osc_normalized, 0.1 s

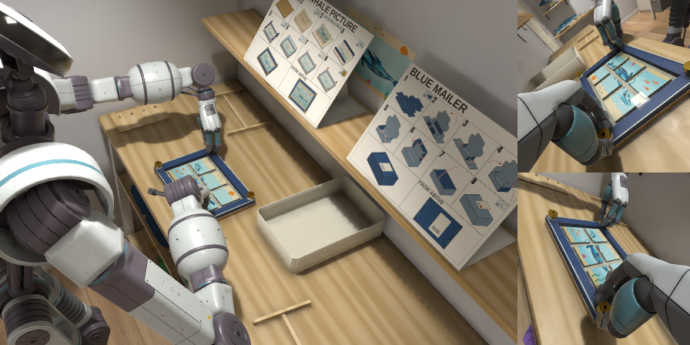R 449 97 52, -1 0 -100, 79 62 -1, 13, tips 19 42 152, 34 73 154, 9 78 154. L 647 395 53, 1 -1 -100, 8 100 -1, 14, tips 22 -41 152, 34 -76 155, 8 -75 153. Base. Camera -26 -972 1342, 40 61 -68, 86 -51 5

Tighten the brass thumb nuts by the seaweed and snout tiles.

[0.000, 0.000, 0.000, -0.001, -0.002, -0.311, 1.00, 0.000, 0.000, 0.000, 0.000, 0.000, 0.000, 0.000, 0.000, 0.000, -0.001, 0.000, 0.003, 0.000, -0.005, -0.315, 1.00, 0.000, 0.000, 0.000, -0.001, 0.008, -0.006, 0.000, 0.000, 0.000, 0.000, 0.000, 0.000]
